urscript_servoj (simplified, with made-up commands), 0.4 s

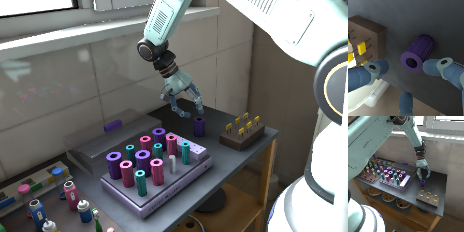R joints 8 49 81 -25 65 20, 472 -173 861, -37 -34 -86, 92 -29 -28, 47, tips 0 -32 146, 27 16 146, -27 15 146. Torso joints 283. Base. Camera -95 445 1272, 66 -60 -46, -69 -72 -5
servoj([0.1462, 0.8534, 1.4129, -0.4283, 1.1356, 0.3537])
rq_move(171)
set_thumb([0.000, -0.032, 0.146])
set_index([0.027, 0.016, 0.146])
set_middle([-0.027, 0.015, 0.146])
set_torso([0.283])
set_base([0.000, 0.000, 0.0000])

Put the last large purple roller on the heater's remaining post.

servoj([0.2457, 0.7409, 1.6056, -0.2403, 0.8282, 0.1639])
rq_move(162)
set_thumb([0.000, -0.034, 0.147])
set_index([0.030, 0.017, 0.147])
set_middle([-0.029, 0.017, 0.146])
